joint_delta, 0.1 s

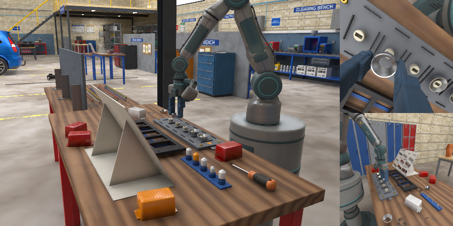R joints 40 17 130 0 33 -52, 335 -251 934, 0 0 -100, -21 98 0, 45. Torso joints 173. Base. Camera 1073 883 1301, -50 -83 -25, -86 51 1

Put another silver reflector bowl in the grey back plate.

R506514518496468509494 B500500500
